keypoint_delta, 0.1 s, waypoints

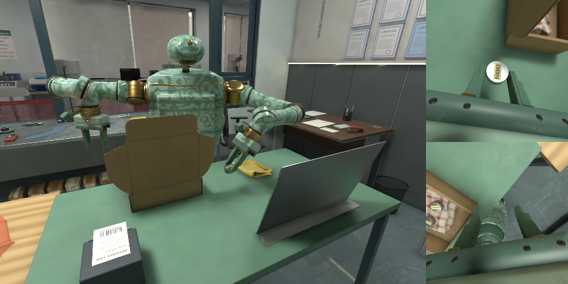R -433 295 751, 1 100 0, -97 0 23, 61. L 72 358 729, -55 81 -21, -36 -1 93, 38. Base. Camera 475, 0 34 94, 100 -1 0

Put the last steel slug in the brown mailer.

R500500501498501498498501499 L454480553536520502528520526 B500500500
